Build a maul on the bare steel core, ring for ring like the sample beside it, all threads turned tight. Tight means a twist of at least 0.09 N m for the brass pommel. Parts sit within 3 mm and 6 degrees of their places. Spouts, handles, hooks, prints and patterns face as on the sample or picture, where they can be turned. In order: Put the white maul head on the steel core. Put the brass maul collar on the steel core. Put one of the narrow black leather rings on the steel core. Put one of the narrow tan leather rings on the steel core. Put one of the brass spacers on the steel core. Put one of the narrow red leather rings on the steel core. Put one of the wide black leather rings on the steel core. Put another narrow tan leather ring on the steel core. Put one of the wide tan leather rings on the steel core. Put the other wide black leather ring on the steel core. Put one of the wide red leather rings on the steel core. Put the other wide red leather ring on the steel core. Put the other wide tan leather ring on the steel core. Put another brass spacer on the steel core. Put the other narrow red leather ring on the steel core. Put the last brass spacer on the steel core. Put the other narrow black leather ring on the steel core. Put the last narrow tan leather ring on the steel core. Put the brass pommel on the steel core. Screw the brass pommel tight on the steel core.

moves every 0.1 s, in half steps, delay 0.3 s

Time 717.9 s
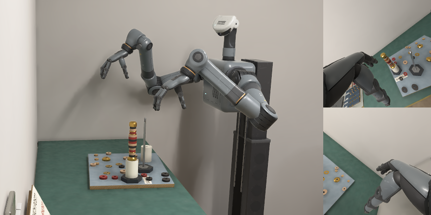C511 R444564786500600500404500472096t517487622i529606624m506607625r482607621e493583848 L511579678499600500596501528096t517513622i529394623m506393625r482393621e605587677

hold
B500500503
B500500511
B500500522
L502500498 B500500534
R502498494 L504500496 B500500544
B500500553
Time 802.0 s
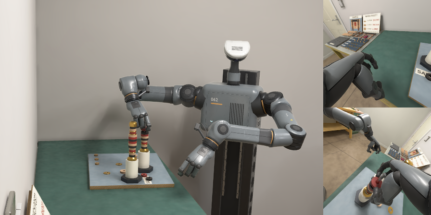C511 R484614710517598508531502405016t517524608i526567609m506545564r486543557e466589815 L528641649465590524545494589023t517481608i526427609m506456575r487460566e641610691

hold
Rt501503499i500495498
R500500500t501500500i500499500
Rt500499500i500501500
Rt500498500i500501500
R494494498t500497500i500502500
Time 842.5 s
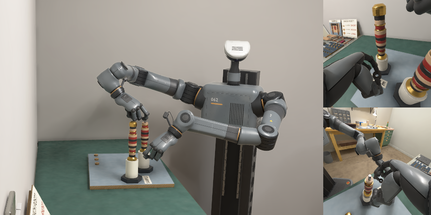C511 R474601708524592532576503435024t517519608i526574609m506544570r487542562e471563789 L493632689464588532557494582011t517473607i526436609m506456566r487458559e614611695

R468548550481472507500 L488404529502516500500
R480556549481470507500m500500501 L486406529502516498500
R492562548481472507500 L483410537500516498500
R502564548481472507500 L478420546500516500500
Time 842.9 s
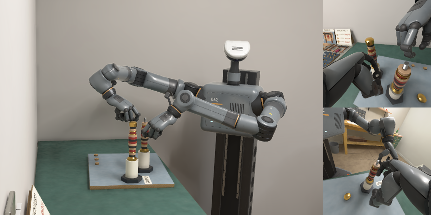C511 R464608717513597521588498452024t518519608i526575609m506544574r487540566e469565796 L491611696468588536567494574011t517474608i526436609m506456566r487458559e609600694

R506564547483472507500 L478446550500514500500
R507562543483472507500 L481476545500512500500
R507564543483474507500 L486504527500508500500
R507560541486478505500 L493522512500504500500
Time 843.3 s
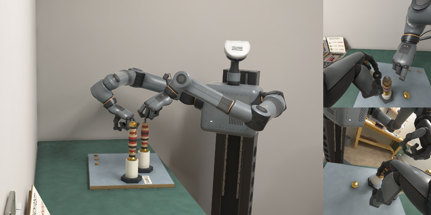C511 R463622727505599509596498472024t518519608i526575609m506544575r487540566e468568807 L487595706473588540575493566011t517474608i526436609m506456566r487458559e601590696

R506536525492488503500 L500518504
R503512508
hold
hold
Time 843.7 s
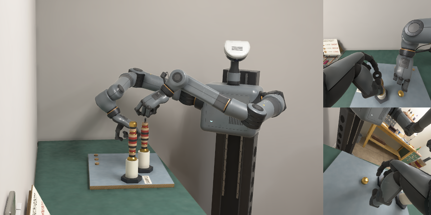C511 R464634735500600499599500487024t518519608i526575609m506544575r487540566e469568815 L485597710475588541578493563011t517474608i526436609m506456566r487458559e600591698

hold
Rt500498503i500503505m500500504
Rt499490511i501513513m500505522 L500500500
Rt499478515i502524514m500529543
Rt500474511i502526508m500552543
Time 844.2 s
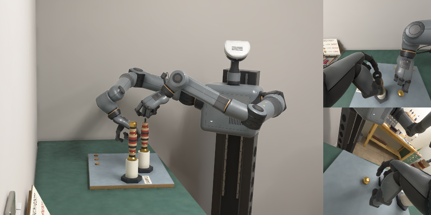C511 R465634735499600499599500487025t518518608i527575610m506544576r487540566e469568815 L485597710475588541578493563011t517474608i526436609m506456566r487458559e600591698

Rt500478504m500553527
Rm500538508
Ri500502500m500519501
hold
